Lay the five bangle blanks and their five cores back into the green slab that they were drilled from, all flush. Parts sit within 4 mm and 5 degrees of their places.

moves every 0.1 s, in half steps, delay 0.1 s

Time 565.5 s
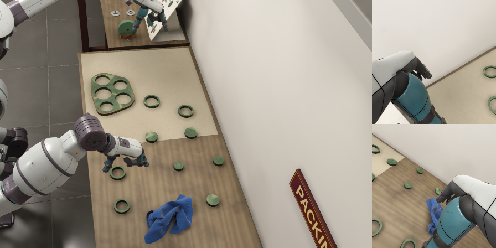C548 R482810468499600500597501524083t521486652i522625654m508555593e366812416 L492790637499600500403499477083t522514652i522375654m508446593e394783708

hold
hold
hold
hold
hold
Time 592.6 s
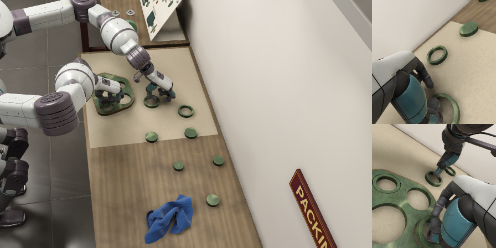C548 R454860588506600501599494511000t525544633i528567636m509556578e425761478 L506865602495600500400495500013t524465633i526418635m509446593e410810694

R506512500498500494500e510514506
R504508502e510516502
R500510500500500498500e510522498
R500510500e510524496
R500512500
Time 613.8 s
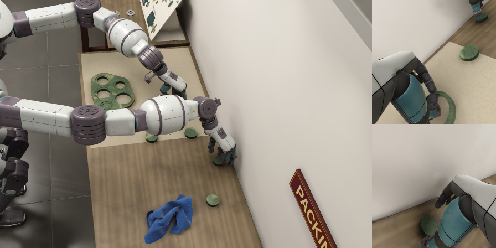C548 R573858522500600500574500433050t522510654i521606655m509554592e445794497 L516856594501600500400501509000t525455633i528433636m509446581e413806688

L393498517500508500500m500499498e459498574
L393502517500506500500e459498568
L393508517500506500500e457500566
L395510517498506500500e457504562
L409516516498506500500e462510552
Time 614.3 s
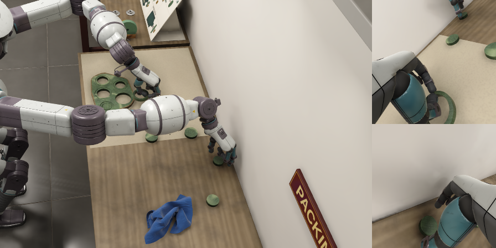C548 R573858522500600500574500433050t522510654i521606655m509554592e445794497 L490856598504600500401504515000t525455633i528433636m509445579e404806703

L426520511500506500500e470508539
L452520506500506500500e481510523
L472518503
L486514503500502502500
hold
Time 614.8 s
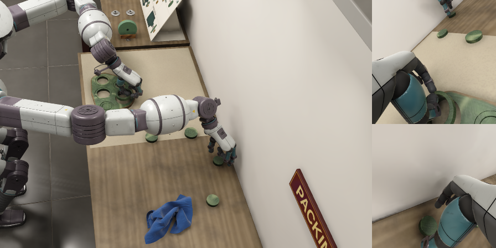C548 R573858522500600500574500433050t522510654i521606655m509554592e445794497 L472861601506600499402506519000t525455633i528433636m509445579e396809713

hold
hold
L502502500
L502506500500500498500
L502510498502500496500
L500512498
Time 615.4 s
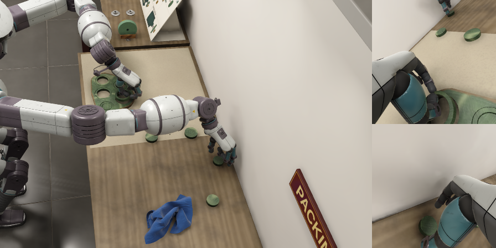C548 R573858522500600500574500433050t522510654i521606655m509554592e445794497 L472862601506600499402506520000t525455633i528433636m509445579e396809713

L500512500500500498500
L500510500
L500510500
L500510500
L500508500
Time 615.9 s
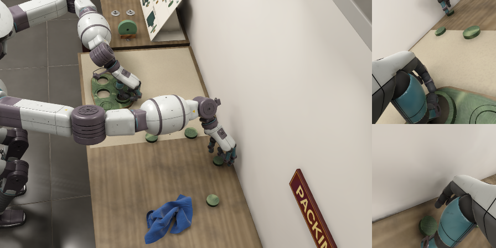C548 R573858522500600500574500433050t522510654i521606655m509554592e445794497 L472865601508600499402507520000t525455633i528433636m509445579e396812713

hold
hold
hold
L500498500t501492496i501509495
Lt500499500i500501500
L500498500t500501500i500499500
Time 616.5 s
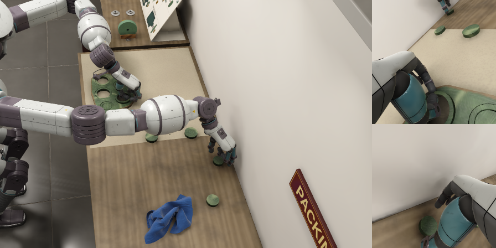C548 R573858522500600500574500433050t522510654i521606655m509554592e445794497 L472866601508600499402508520000t525455633i528433636m509445579e396812713

hold
L500498500t500501499i500499499
Lt500501500i500499500
L500498500t500504500i499494500m500501504
L500494502t500507500i499490500m500500507
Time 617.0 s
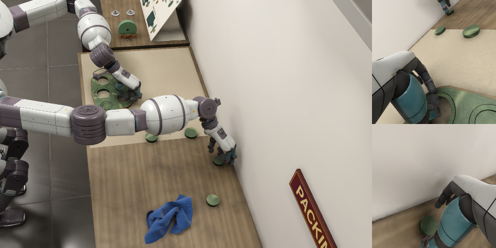C548 R573858522500600500574500433050t522510654i521606655m509554592e445794497 L472866601507600499402507520000t524457633i528431636m509445579e396812713

L500480506t500510500i498488499m500500507
L501468516500498502500t500511500i498488500m500500508e490476510
L502458536500496502500t500509499i498489500m500500507e481470519
L504452558500496502500t499510503i498489500m499501506e467470531
L507454578500498504500t497512509i498489504
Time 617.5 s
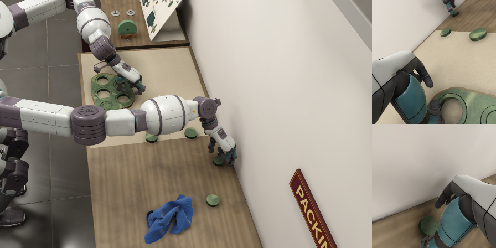C548 R573858522500600500574500433050t522510654i521606655m509554592e445794497 L473857608506600500402506518022t524472633i525413636m509445591e392806718

L508456590500498504500t496513515i498492508
L508464596500496504500t498511515i497490514m500500501e444484548
L508468598t502511512i498490515
L508468600500496502500t502509506i499492510
L508472602500496504500t501512503i500491505
